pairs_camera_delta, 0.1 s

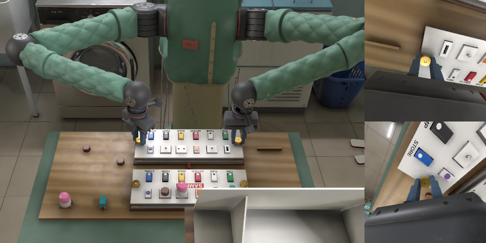R -152 65 1635, -2 73 68, 77 45 -45, 25. L 199 66 1643, -1 73 69, -100 -1 -1, 24. Base. Camera 1232, 2 -73 -68

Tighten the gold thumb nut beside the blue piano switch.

R: position x=-2 y=+0 z=+0 rotation rx=-0.7 ry=+20.3 rz=+19.1 grip=-3 | L: position x=+1 y=+0 z=+0 rotation rx=-0.4 ry=+20.0 rz=+18.7 grip=-2 | base forward=+0 left=+0 turn_left=+0.0
